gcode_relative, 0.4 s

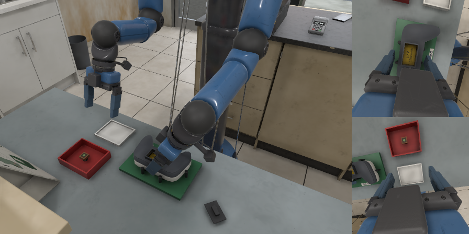R 506 -144 987, 34 0 -94, 0 -100 0, 94. L 545 97 925, -1 -47 -88, -100 2 0, 80. Base. Camera 934 371 1472, -67 -38 -64, -50 87 0

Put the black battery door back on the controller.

T2 G91 G1 X1.6 Y7.9 Z26.8 A1.4 B0.8 C2.2 S80.4
